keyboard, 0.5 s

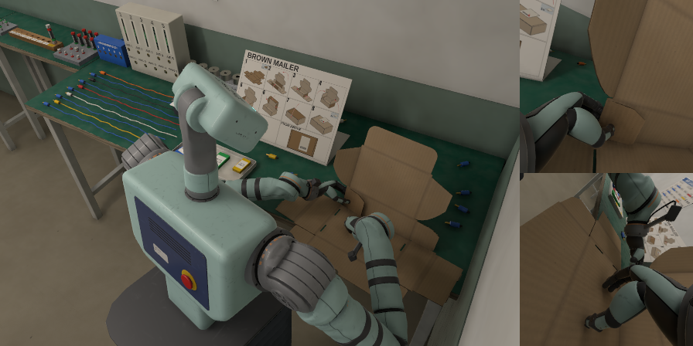R 230 1020 769, 27 95 15, -44 -2 90, 53, tips 13 6 105, 18 70 106, 3 73 105. L 221 1004 897, 78 45 -44, -42 -14 -89, 1, tips 12 -37 100, 18 -50 103, 4 -51 103. Base. Camera 1037, -4 70 72, 100 5 0

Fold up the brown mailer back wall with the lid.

R> x14 index 0 4 0 L> d5 r1 s1 e7 x1 thumb 0 -9 -4 index 0 5 -2 middle 0 4 -1
